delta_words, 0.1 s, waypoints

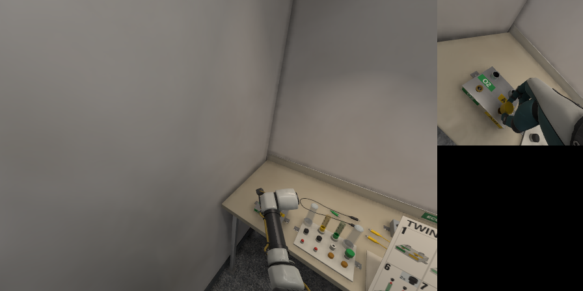R 282 651 515, 0 100 0, 46 0 89, 11, tips 15 29 124, 15 66 125, 6 44 63, -10 43 56, -22 42 51. Base. Camera 719, 0 49 87, 100 0 0

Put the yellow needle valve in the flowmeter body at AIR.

R down 8 close 11t501512496i502489497m500500500r500500500l500500500 B500500500
